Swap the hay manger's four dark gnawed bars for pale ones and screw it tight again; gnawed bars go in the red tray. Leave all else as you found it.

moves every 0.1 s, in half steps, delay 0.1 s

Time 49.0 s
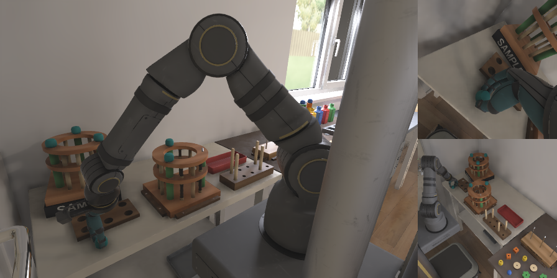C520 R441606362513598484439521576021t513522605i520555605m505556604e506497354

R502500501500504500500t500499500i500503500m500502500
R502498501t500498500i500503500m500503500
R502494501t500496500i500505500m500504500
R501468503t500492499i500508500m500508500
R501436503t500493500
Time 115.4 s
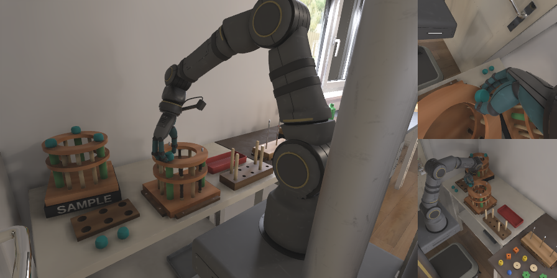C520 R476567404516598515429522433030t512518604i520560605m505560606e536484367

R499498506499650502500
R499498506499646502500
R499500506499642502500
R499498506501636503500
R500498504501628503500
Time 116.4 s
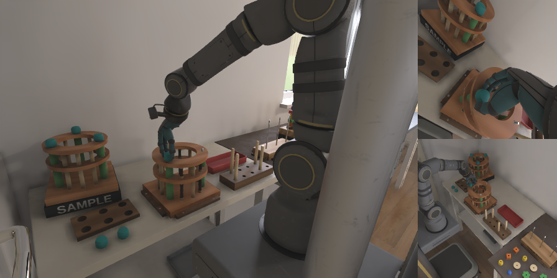C520 R476567404508598479465522591030t512518604i520561605m505561606e544480354

R505498504502646501500
R505500503502650501500
R505500503503650499500
R506500501501650498500
R505500498500650500500
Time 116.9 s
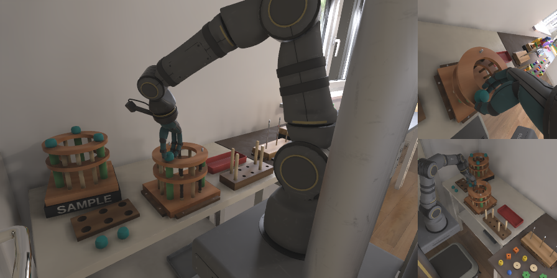C520 R476567405486598484564521574030t512518604i520561605m505561606e533483361

R505500498500650500500
R503500495500648500500
R502500496500648500500
R502500496501622498500
R501500498499576497500
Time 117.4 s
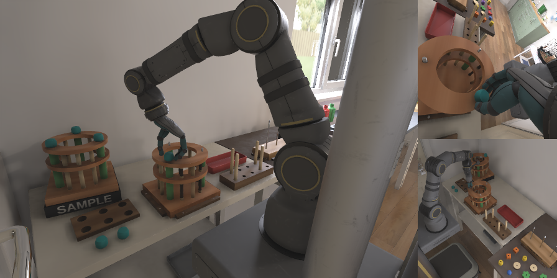C520 R477567404479598505596521480030t512518604i520561605m505561606e524488368

hold
R502498501500510500500
R501498503
hold
Rt500502500i500498500m500496499
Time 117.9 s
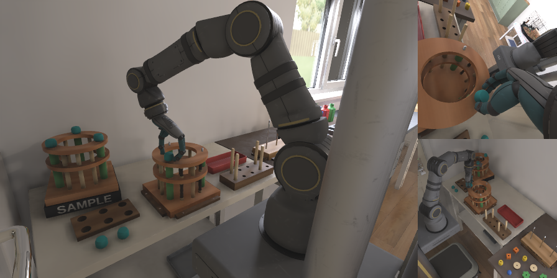C520 R477567404481598508592521466030t512518604i520561605m505561606e523489369

R501500503499498502500t500504500i500496500m500494499
Rt500504500
R502500501500494500500t500504500i500496500m500495500
R502500501500486500500t500499500i500496500m500501500
R501500503500446500500i500496500
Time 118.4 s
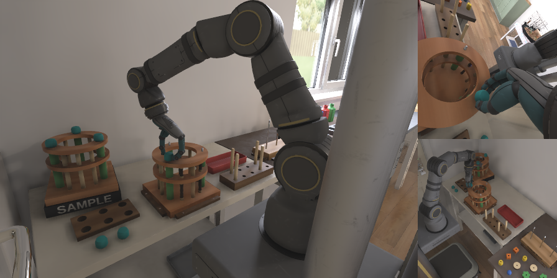C520 R477567404480598507592521467023t513521604i520556605m506556605e524489369

R500500504500402500500i500496500
R499500506500368500500t500504500i500501500m500498500
R497498505500354500500t501509498i500498499m500495499
R497498505500352500500t501513497i499495498m500493498
R498498504501352498500t500513496i499494498m500493497
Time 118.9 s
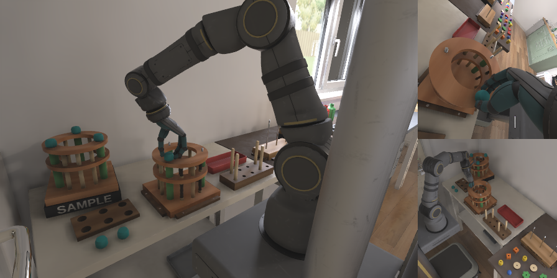C520 R476567405481598489583522551021t514522604i520555605m506556605e530485363

R498498504501352498500m500493498
R496498503501350498500t498512497
R496498503500350500500
R497498501500352500500
R498500499500360500500
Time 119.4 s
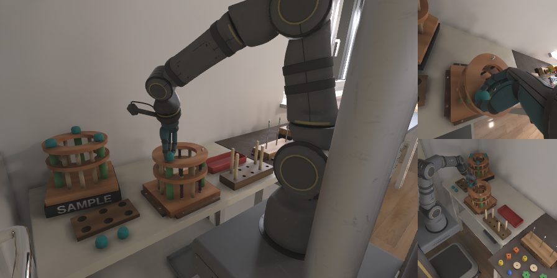C520 R476567405500598478504522598020t514522604i520554605m506556605e539481357

R498500499502368501500
R500500500499374502500m499492497
R500498500499378502500
R500500500499380502500
R500500500499374502500
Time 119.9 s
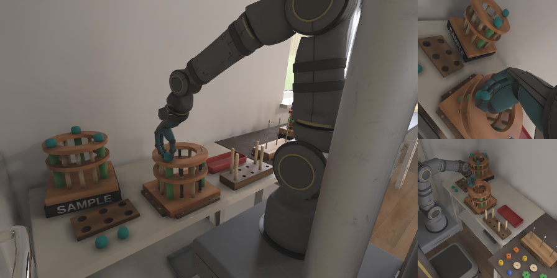C520 R476567404519598489417522552020t514523604i520555605m505556605e545480354

R500500500499366502500
R500498500497358501500t497511497
R502498501497354501500
R503500499497352501500
R503500499497350501500
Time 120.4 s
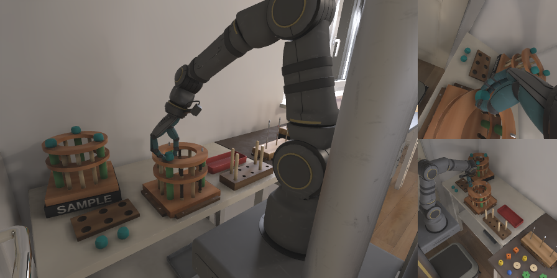C520 R476567404520598510413522456020t514523604i520555605m505556605e538482363

R504500500497350501500
R504500502497350501500
R504500502498352499500
R504498502498352499500
R503498504499352497500t496511497
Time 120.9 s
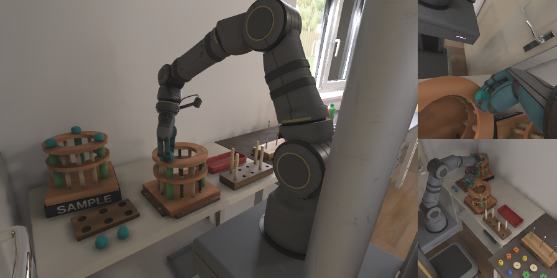C520 R477567404500598522499522402020t514523604i520554605m505556605e530488373

R503500504499358497500
R501500503499398497500
R499500502498446499500
hold
hold
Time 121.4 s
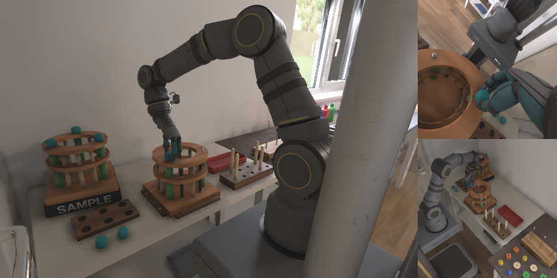C520 R477567404487598517559521422020t513522604i520554605m505556605e527490375

hold
Rt498509498i500497500m500494498
Rt499503499i500499500m500498499
R498498499500504500500t500499500i500501500m500501500
Rt500499500i500501500m500501500
R498500499500514500500t500498500i500502500m500502500
R498500499500554500500t500498500i500502500m500502500
R498500499500598500500t500498500i500503500m500502500
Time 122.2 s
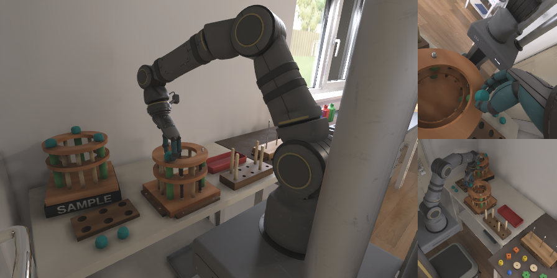C520 R477567404488598518556521420025t513520604i520557605m505558605e527490375

R496500500500632500500
R496500500497646501500m500501500
R495498502497648501500m500501500
R496498503499650502500i500501500
R496498505500648500500
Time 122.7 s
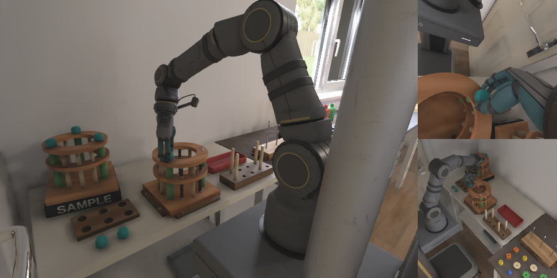C520 R476567404505598521477521405028t513519604i520559605m505560605e531487372

R497498505500648500500
R497498505499648502500i500501500
R499498506499648502500
R499500506499646502500
R500500504499640502500
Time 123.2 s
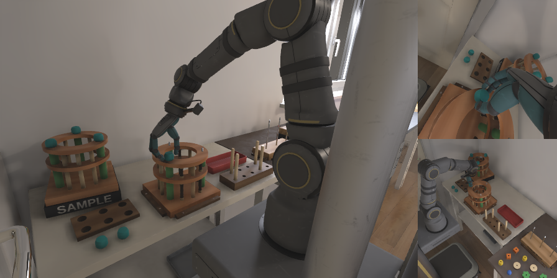C520 R476567404521598505405522477029t513519604i520560605m505560605e540482361

R500498504501632503500
R500498504501626503500
R500498504501624503500
R502498505499626502500
R502498505500630500500
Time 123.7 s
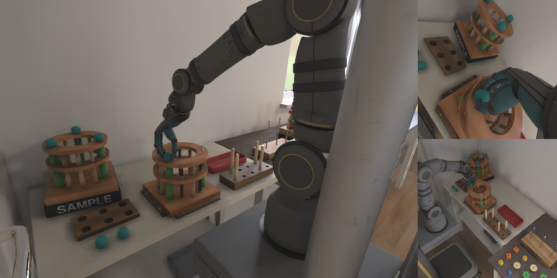C520 R476567404516598486428521565029t513519604i520560605m505560605e545480353

R504498506502636501500
R504500506502644501500
R505498504502648501500
R505498503502650501500
R504500500503650499500
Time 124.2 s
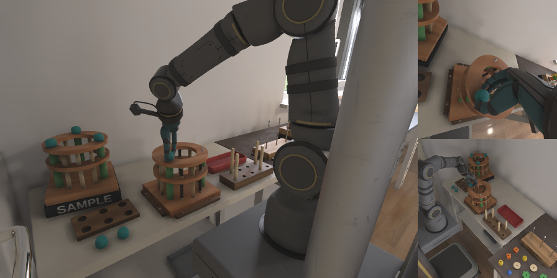C520 R476567405496598478516522596029t513519604i520560605m505560605e539481357

R505500498501650498500
R505500498501650498500
R504500497500650500500
R504500497500650500500
R502500496500640500500
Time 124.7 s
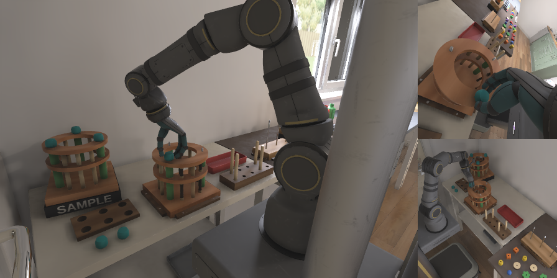C520 R477567405479598496596521519029t513519604i520560605m505560605e526487367

R501500498500600500500
hold
R502500501498518499500
hold
hold
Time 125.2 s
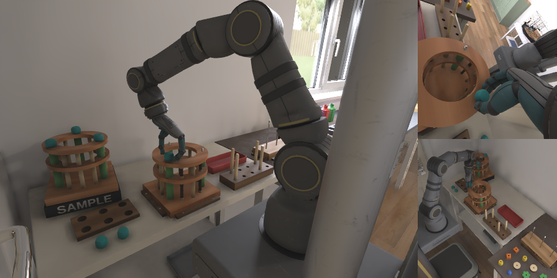C520 R477567404480598507592521466029t513519604i520560605m505560605e524489369

hold
Rt500504500i500496500m500495500
hold
R502500501502498501500t500504500i500496500m500495500
R502500501502496501500t500499500i500495500m500499499
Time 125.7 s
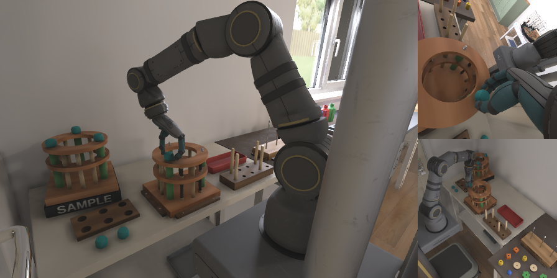C520 R477567404481598507592521466024t513520605i520557605m505557606e524489369

R500500500500494500500
R499500502500484500500t500501500i499499500m500499499
R501500503500446500500t500506499m500497499
R500500504500402500500i499499499
R499498506500370500500t500504499
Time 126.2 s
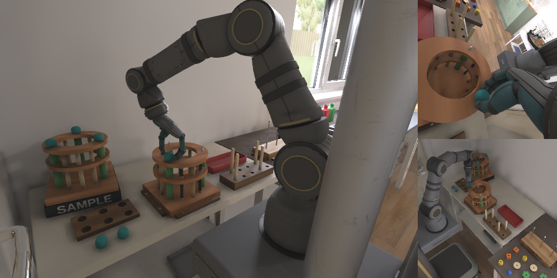C520 R477567405479598502597521492022t513521604i520556605m505556605e525488368

R499498506500356500500
R499498506500352500500
R498498504501350498500t498503500
R496498503501350498500t498504499m500497500
R496498503500350500500t498505499i500498500
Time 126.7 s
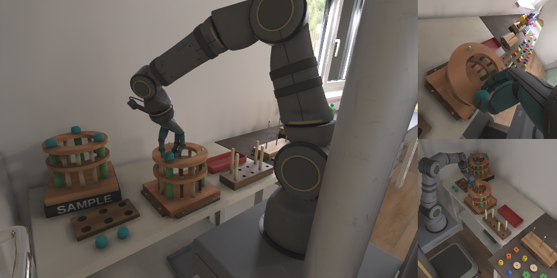C520 R476567405486598484562521575022t514521604i520555605m505556605e532484362

R497500501500352500500
R497500501500354500500
R498500499500360500500
R498500499500368500500
R498500499501374503500
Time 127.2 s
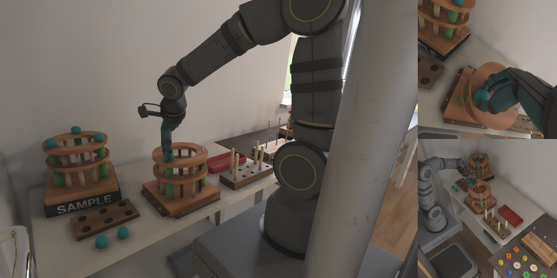C520 R476567404508598480464522591021t514522604i520556605m505556606e543480354

R500500500499378502500
R500500500499380502500
R500500500500374500500
R500500500499366502500
R501500498497358501500
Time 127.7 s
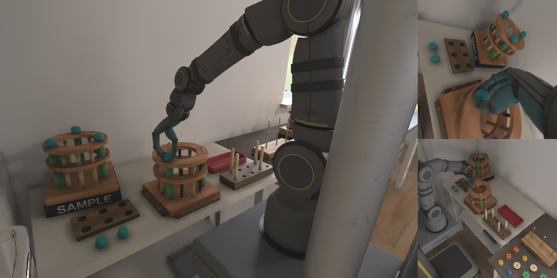C520 R476567404522598497404522517022t514522604i520556605m505556606e543481356

R501500498497354501500t497504499m500496498
R501500498497352501500
R503500499497350501500
R503500499496350500500
R504500500496352498500
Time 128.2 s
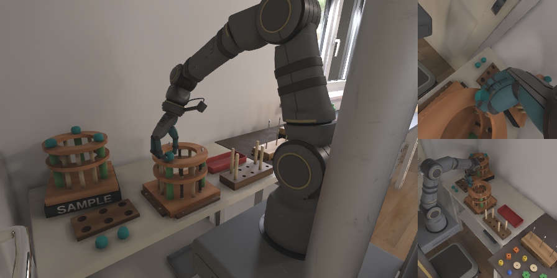C520 R476567404515598516432522430022t513522604i520556605m505556605e537483365

R504500500496352498500
R506500501498352499500
R505500503498352499500
R505498504498358499500
R503492504499398497500
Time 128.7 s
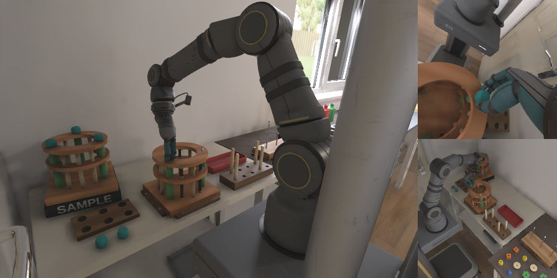C520 R477567404491598520540522411021t512521604i520555605m505556605e528489374

R501486503499442497500
R500488500
Rt501505499i500499500
hold
hold
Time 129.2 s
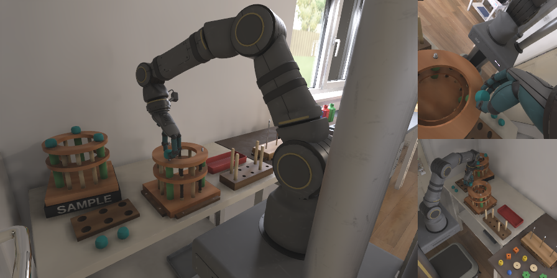C520 R477565404487598517561521424021t512521604i520555605m505556605e526490374

R500474500500524500500
R497452496499550502500
R491438487499584502500
R483442474500608500500
R474458461500624500500
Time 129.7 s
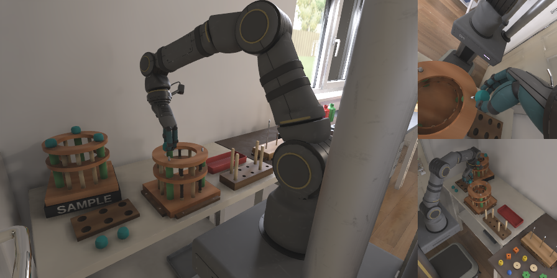C520 R476558403493598520534521408021t512521604i520555605m505556605e528488373

R469474450500630500500
R467488444499630502500
R465494443499630502500
R465502443497630501500t502505499
R466508446497630501500
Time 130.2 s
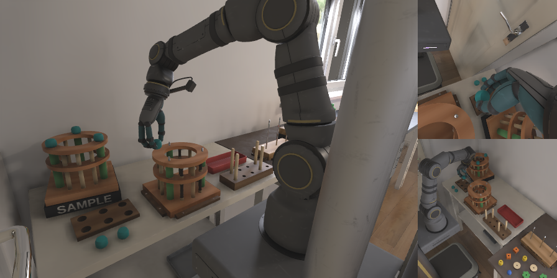C520 R470553392512598518446522419021t512521604i520555605m505556605e536483363

R467520449499630502500
R471530455499630502500
R475542464499630502500
R482550472499628502500
R487554481501622503500
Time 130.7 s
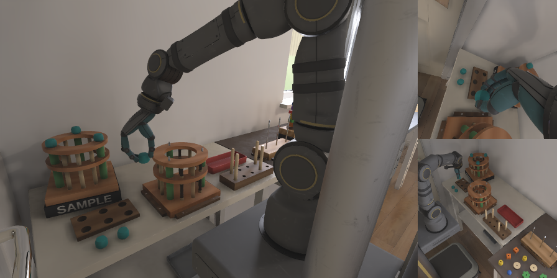C520 R463561381522597499403522506021t514521604i520555605m505556605e544480352

R492556489501618503500
R494558495500616504500
R498560499501618503500
R499572502501604503500t499505499
R500598504501576503500
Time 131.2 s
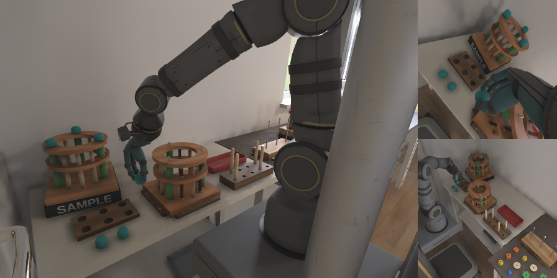C520 R462574378514598483440522577021t514521604i520555605m505556605e539481354

R500624504501544503500
R501640503
R502634501
R502610501
R502578501
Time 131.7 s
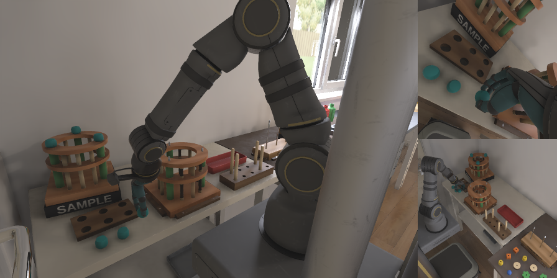C520 R462598379510598481456521587021t513522604i520555605m505556605e524486361

hold
R502516501
hold
hold
hold
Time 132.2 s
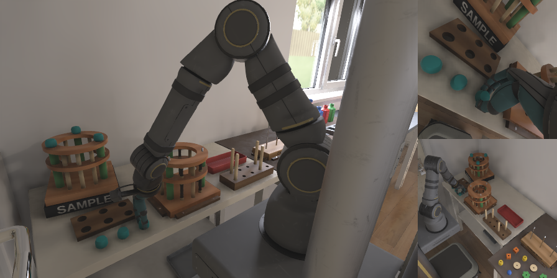C520 R462606379509598482456521587021t513521604i520555605m505556605e517490363

Rt500503500m500498500
R499500502500498500500t500501500i500499500m500499500
Rt500499500i500501500m500501500
Rt500498500i500502500m500502500
R501498503500498500500t500498500i500503500m500503500
R501488503t500497500i500504500m500503500
R501458503t500493500i500510500m500508500
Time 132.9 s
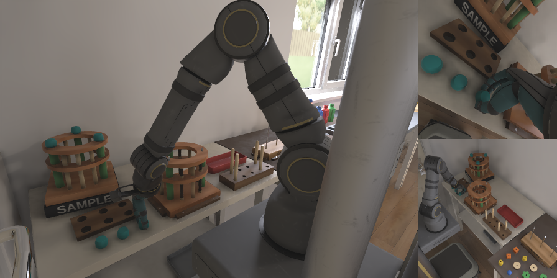C520 R462605379510598482454521587027t513519604i520558605m505558605e517490363

R502420501t500489500i500513500m500512500
R501380503500496500500t500491500
R502352501500490500500
R504336502504466502500
R508334506507442503500
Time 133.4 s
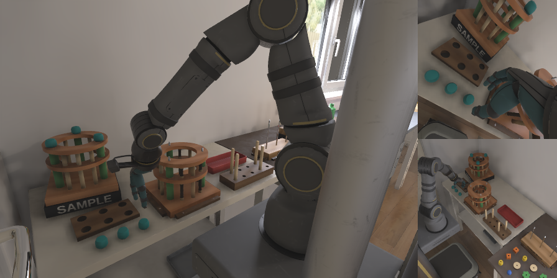C520 R462585379510598482451520585049t513509605i520570605m505570605e530484359

R526352530508426506500
R545374555507422508500
R565412582506422510500
R579448600506422510500
R589478611504422511500
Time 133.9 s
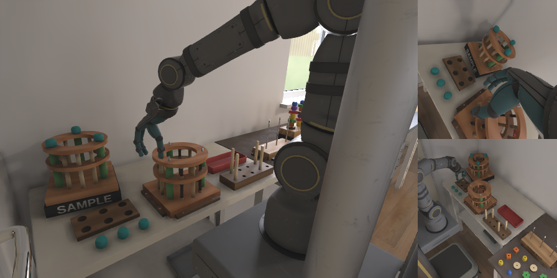C520 R470558389511599493415513551050t513508604i520570605m505570605e552480346

R596494619504420511500
R600498625503418512500
R604500631502416514500
R596504623502424514500
R578514601502440510500
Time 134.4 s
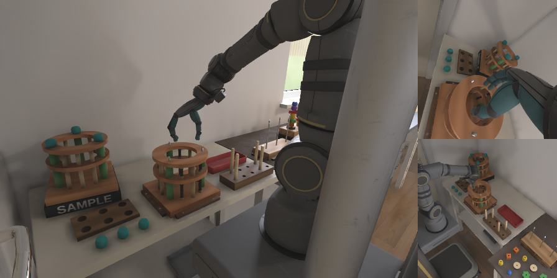C520 R492556416503600499401503490050t513508604i520570605m505570605e547480357

R553520570501460507500
R529516536501478503500
R513508515
hold
hold
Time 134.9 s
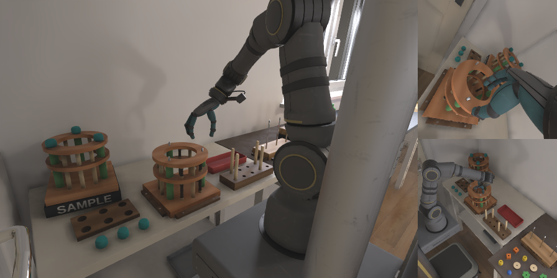C520 R499559425500600500404500472050t513508604i520570605m505570605e540482365

hold
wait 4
R497526501t500506500i500495500m500495500
R497552501
R497568501
R499564502t500504500i500495500m500495500
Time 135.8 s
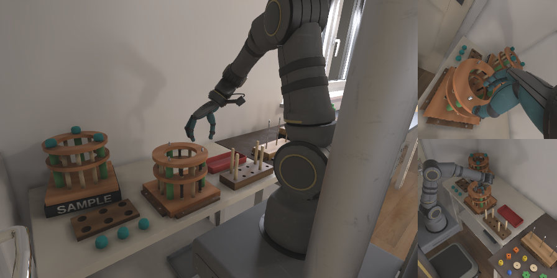C520 R499564425500600500404500472042t513512605i520567605m505566605e538484368

R500548500t500504500i500495500m500495500
R500532500t500504500i500495500
R500516500t500504500i500494500m500495500
Rt500499500i500497500m500496500
Ri499500500m500496500
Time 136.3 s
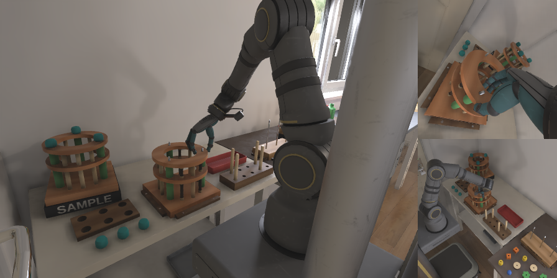C520 R499572425500600500404500472033t513515605i520561606m505560605e536485370

Rt500506499i499497499m500499500
Rt501517497i499493499m500496499
Rt502525493i499488497m500492497
R499500502t502526493i499487497m500490496
Ri499485496m500489496
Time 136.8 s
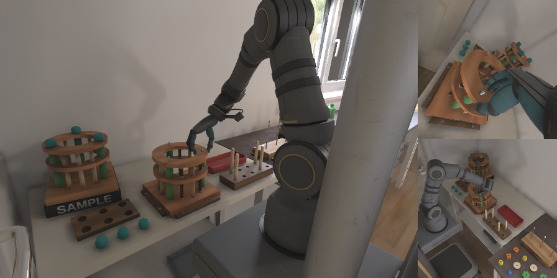C520 R499572425500600500404500472029t513517604i520560605m506558605e536485370

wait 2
Rt502525492
R502496501498500504500
R502494501
R502490501497500505500
R499486502
R499484502
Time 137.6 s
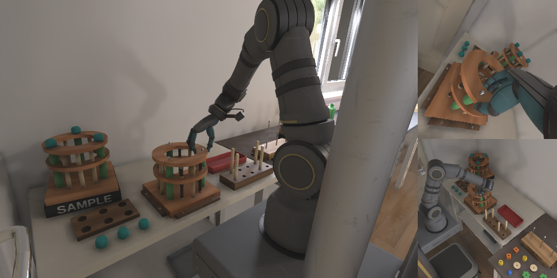C520 R499571425498600499404498472029t513517604i521560605m506558605e536485370

R500484500
R500484500
R500484500
R500484500
R500482500501500503500
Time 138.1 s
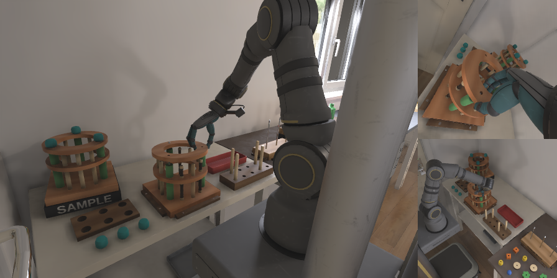C520 R499568425498600499404498472029t513517604i521560605m506558605e537484369

R499482502
R499486502
hold
R502496501
Rt503525493m499489496
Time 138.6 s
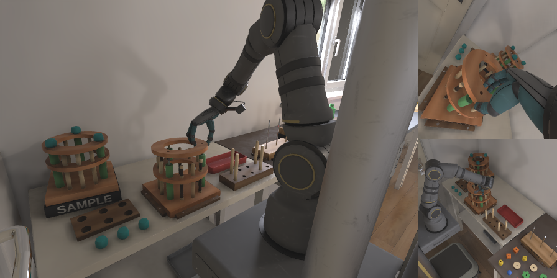C520 R499566425497600499404497472029t513518604i521560605m506558605e538484368

hold
hold
R497480507
R493464519
R484460548500506500500
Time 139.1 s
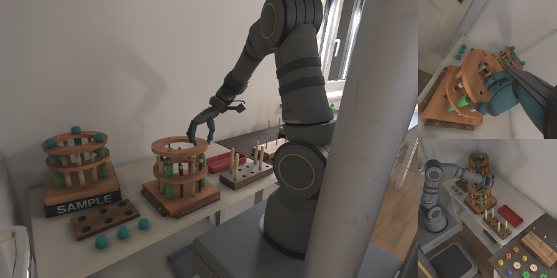C520 R498563426497600499404497472029t513517604i521560605m506558605e539484368

R476472579502514501500
R465486605502520501500
R461494619502522501500
R459498624502522501500e448558577
R459500624504522502500
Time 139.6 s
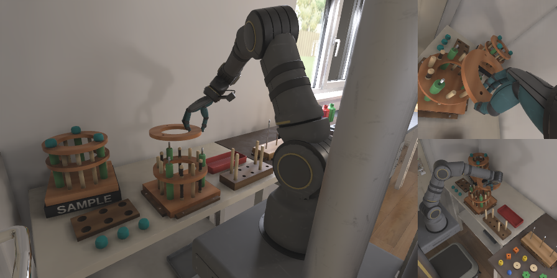C520 R492559447497600500401497484029t513517604i521560605m506558605e530491380

R459506624504522502500
R461516619505522503500
R471550593504524502500
R480586561505524503500
R490614531504524502500
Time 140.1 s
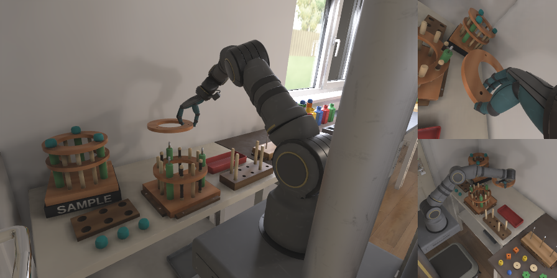C520 R485564468497600502400497499029t513517604i521560605m506558605e525504393

R497626512504522502500
R501632503504522502500e480526508
R501630498504522502500
R501622498504520500500
R503610499503516499500
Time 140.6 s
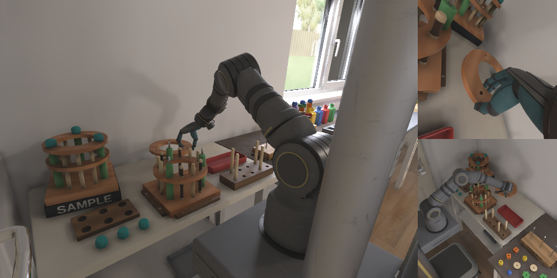C520 R484591470497600505401496515029t513517604i521560605m506558605e522511397

R502586501
R502564501
R500536500t504525493
hold
R500502500
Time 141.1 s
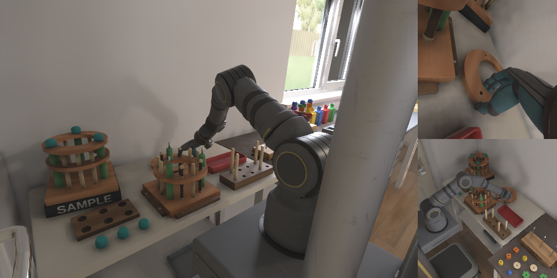C520 R484607471498600506402497520029t514517604i521560605m506558605e520518401

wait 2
Rt502513497i499493498m499494498
R500500500500502500500t500501500i500500501m500500501
Rt500499500i500501500m500501500
R500498500502504501500t500498500i500501500m500502500
Rt500498500i500502499m500502499
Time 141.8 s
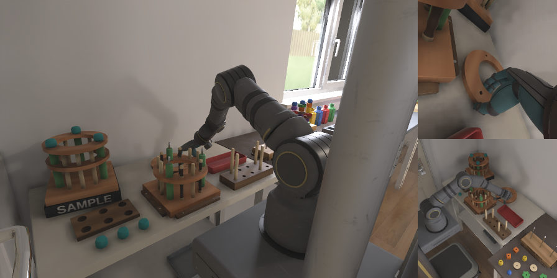C520 R484607470498600506402497521033t514516605i521562606m506560606e520517401

R500490500t500497500i500503500m500503500
R502464501t500494500i500507500m500507500
R502430501t500496500i500505500
R500394500498500499500
R500370500t499500500i499500500e503446461
